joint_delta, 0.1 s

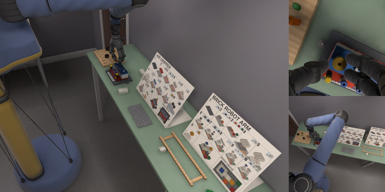R joints 96 34 -123 109 -61 -6 -112, 679 -174 108, 0 -1 -100, 9 -100 1, 27, tips 0 -25 177, 15 24 178, -15 24 178. Torso joints 911. Base. Camera -207 -1364 1004, 54 54 -65, 73 -69 4

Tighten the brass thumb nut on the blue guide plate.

R519489469502524510267501t500500500i500500500m500501500 B500500500
